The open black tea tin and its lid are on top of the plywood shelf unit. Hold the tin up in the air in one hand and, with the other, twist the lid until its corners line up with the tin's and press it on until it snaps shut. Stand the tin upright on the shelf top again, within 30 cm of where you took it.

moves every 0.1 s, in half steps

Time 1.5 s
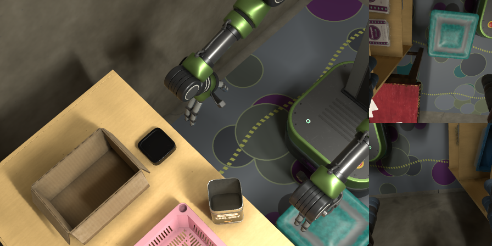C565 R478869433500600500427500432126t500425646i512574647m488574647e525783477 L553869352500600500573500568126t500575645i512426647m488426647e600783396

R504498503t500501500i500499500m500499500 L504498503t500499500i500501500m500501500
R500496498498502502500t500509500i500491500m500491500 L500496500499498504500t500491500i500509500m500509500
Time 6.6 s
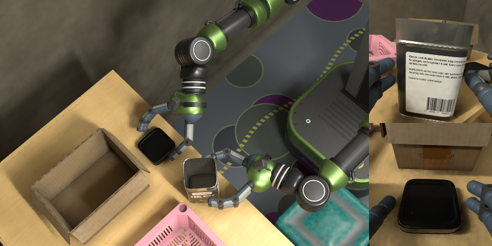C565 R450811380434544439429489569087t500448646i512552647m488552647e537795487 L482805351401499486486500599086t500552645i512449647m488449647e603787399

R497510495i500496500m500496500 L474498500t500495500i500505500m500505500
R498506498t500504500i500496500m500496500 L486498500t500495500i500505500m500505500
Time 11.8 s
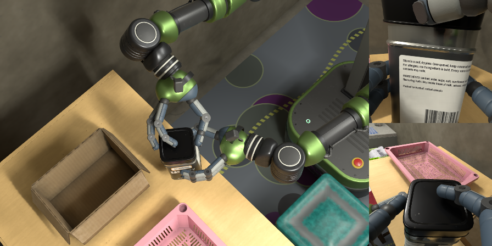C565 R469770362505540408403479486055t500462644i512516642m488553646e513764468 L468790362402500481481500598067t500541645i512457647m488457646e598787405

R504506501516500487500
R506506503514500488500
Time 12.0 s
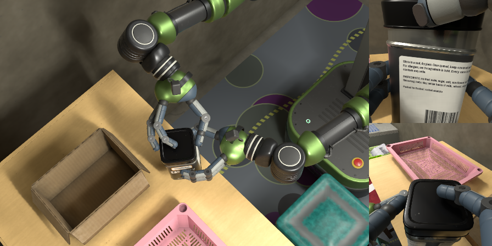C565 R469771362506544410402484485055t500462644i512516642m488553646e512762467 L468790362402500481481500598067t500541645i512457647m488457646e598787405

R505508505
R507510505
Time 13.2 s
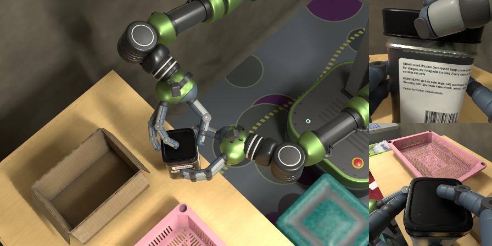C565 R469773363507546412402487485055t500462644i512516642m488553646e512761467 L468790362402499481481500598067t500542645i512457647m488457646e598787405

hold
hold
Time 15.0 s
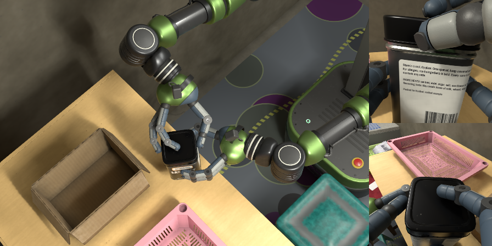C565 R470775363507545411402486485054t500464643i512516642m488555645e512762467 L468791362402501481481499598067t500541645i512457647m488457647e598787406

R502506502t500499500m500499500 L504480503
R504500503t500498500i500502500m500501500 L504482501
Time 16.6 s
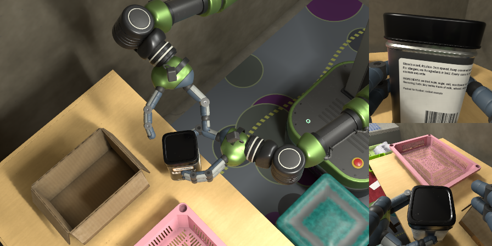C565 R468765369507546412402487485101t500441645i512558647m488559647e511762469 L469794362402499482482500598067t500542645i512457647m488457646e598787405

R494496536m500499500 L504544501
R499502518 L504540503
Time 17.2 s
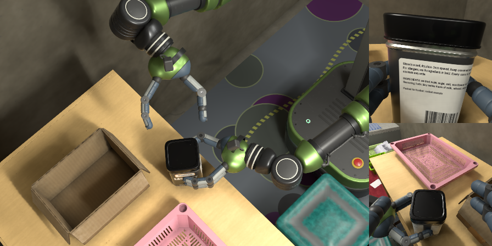C565 R466765374507546412402487485100t500441645i512558647m488558646e510764472 L469804362402499483483500598067t500542645i512457647m488457646e596785404

L504506503
L504502503
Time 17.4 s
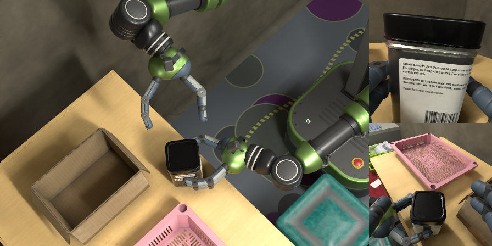C565 R466765374507546412402487485100t500441645i512558647m488558646e510764472 L469805362402499483483500598067t500542645i512457647m488457646e596785403

hold
hold
hold
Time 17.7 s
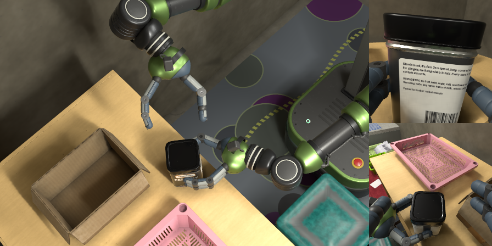C565 R466765374507546412402487485100t500441645i512558647m488558646e510764472 L469805362402499483483500598067t500542645i512457646m488457646e596785403

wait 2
L506496501
hold
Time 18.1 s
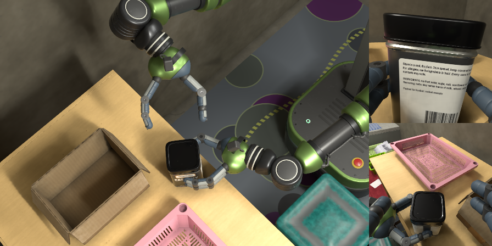C565 R466765374507546412402487485100t500441645i512558647m488558646e510764472 L469805362402500483483500598067t500542645i512457646m488457646e596785403

hold
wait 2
L504500503
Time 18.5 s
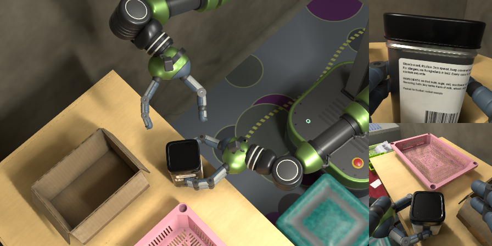C565 R466765374507546412402487485100t500441645i512558647m488558646e510764472 L469805362402500483483500598067t500542645i512457646m488457646e596785404

L504502503
L504504503
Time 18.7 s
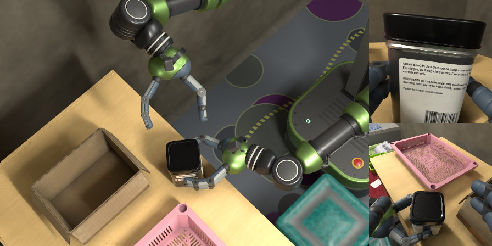C565 R467765374507546412402487485100t500441645i512558647m488558646e510764472 L469805362402499483483500598067t500542645i512457646m488457646e596785403

L504496503
hold
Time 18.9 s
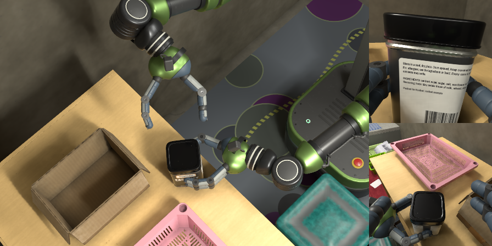C565 R467765374507546412402487485100t500441645i512558647m488558646e510764472 L469805362402499483483500598067t500542645i512457646m488457646e596785403

hold
hold
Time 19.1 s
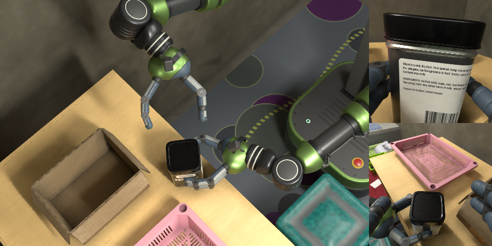C565 R466765374507546412402487485100t500441645i512558647m488558646e510764472 L469805362402500483483500598067t500542645i512457646m488457646e596785404

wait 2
L504498501t500471493i500524496m500524496
Lt500487498i500511499m500511499
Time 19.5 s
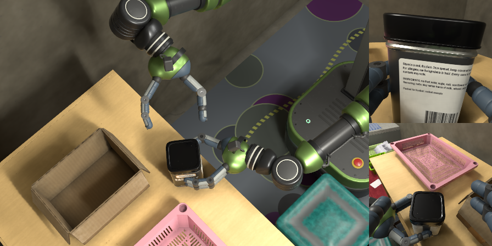C565 R466765374507546412402487485100t500441645i512558647m488558646e510764472 L469805362402500483483500598067t500542645i512457646m488457646e596785404

Lt500501500i500499500m500499500
Lt500501500i500498500m500498500
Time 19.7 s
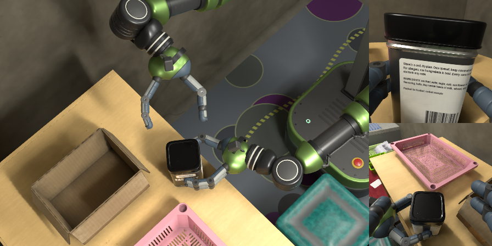C565 R467765374507546412402487485100t500441645i512558647m488558646e510764472 L469805362402499483483500598071t500544645i512455646m488455646e596785403

Lt500502500i500497500m500497500
Lt500502500i500497500m500497500
hold
Li500500501m500499500
Lt500503500i500501500
Lt500506501i500497500m500497500
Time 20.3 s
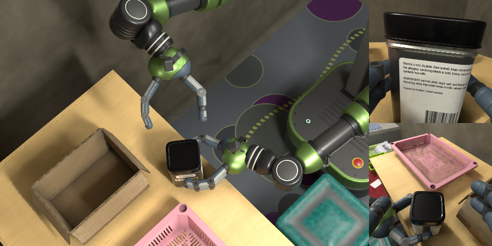C565 R466765374507546412402487485100t500441645i512558647m488558646e510764472 L469805362402500483483500598076t500546645i512453647m488453646e596785403

hold
Lt500503500
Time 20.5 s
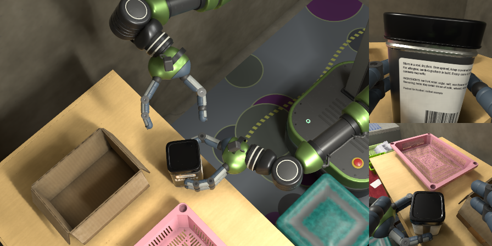C565 R466765374507546412402487485100t500441645i512558647m488558646e510764472 L469805362402500483483500598082t500550646i512451647m488451647e596785403

Lt500501500i500498500m500498500
L510496504t500508500i500491500m500491500
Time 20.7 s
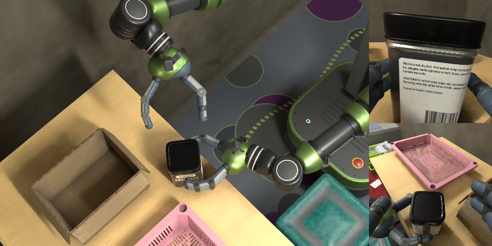C565 R466765374507546412402487485100t500441645i512558647m488558646e510764472 L469805362402500483483500598085t500552645i512450647m488450647e596785403

L519496505
L539494509m500494500
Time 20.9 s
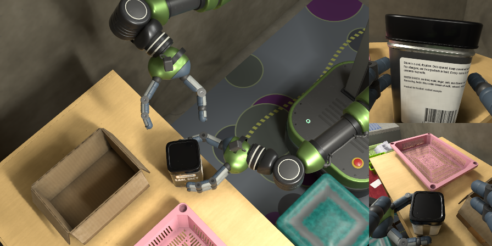C565 R466765374507546412402487485100t500441645i512558647m488558646e510764472 L470805362402500482482500598097t500558646i512443647m488443647e597786404

L559494512
L585490516
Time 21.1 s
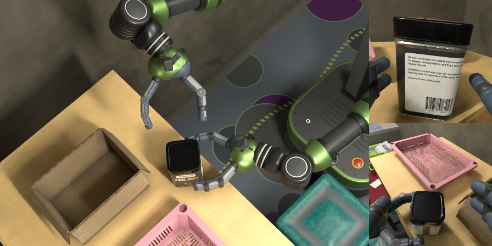C565 R466765374507546412402487485100t500441645i512558647m488558646e510764472 L476805363402500482482500598099t500559646i512442647m488442647e602790406

L602490519
L606490520
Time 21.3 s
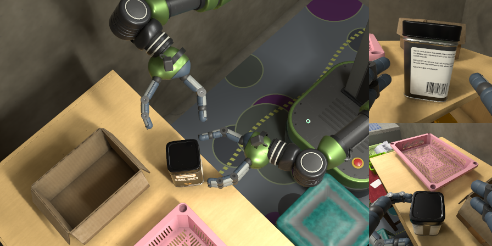C565 R466765374507546412402487485100t500441645i512558647m488558646e510764472 L485804365402500482482500598099t500559646i512442647m488442647e609796410

L596490518
L573492514
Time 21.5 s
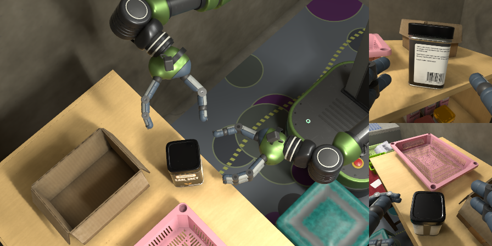C565 R467765374507546412402487485100t500441645i512558647m488558646e510764472 L493803366402500482482500598099t500559646i512442647m488442647e616800414

L549494510
L527496507
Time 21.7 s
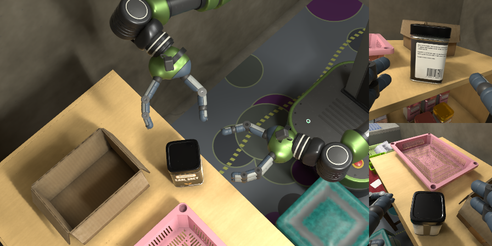C565 R467765374507546412402487485100t500441645i512558647m488558646e510764471 L497803367402500482482500598099t500559646i512442647m488442647e620802416

hold
hold
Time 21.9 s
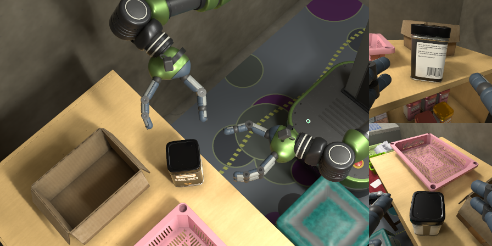C565 R466765374507546412402487485100t500441645i512558647m488558646e510764471 L497803367402500482482500598099t500559646i512442647m488442647e621803417

hold
hold
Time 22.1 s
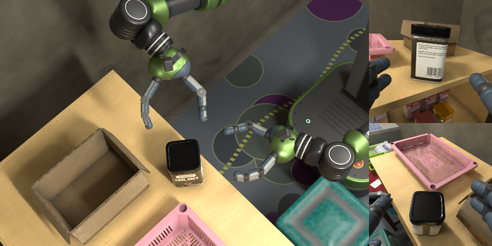C565 R466765374507546412402487485100t500441645i512558647m488558646e510764471 L497803367402500482482500598099t500559646i512442647m488442647e621803417

hold
hold
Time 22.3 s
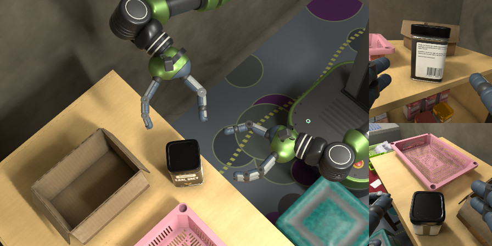C565 R467765374507546412402487485100t500441645i512558647m488558646e510764471 L497803367402500482482500598099t500559646i512442647m488442647e621803417

hold
L502498500
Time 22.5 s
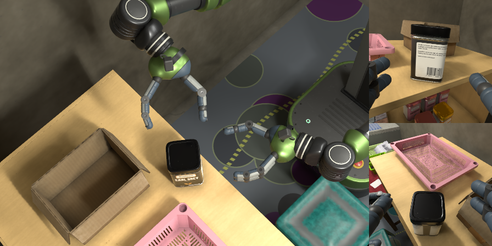C565 R467765374507546412402487485100t500441645i512558647m488558646e510764471 L497803367402500483483500598099t500559646i512442647m488442647e621803417

hold
hold
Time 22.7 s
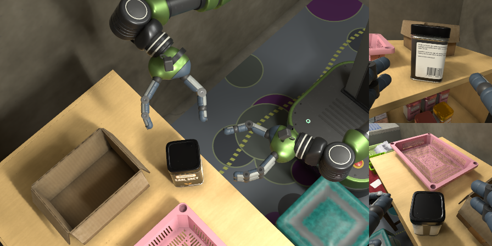C565 R467765374507546412402487485100t500441645i512558647m488558646e510764471 L497803367402500483483500598099t500559646i512442647m488442647e621803417

done
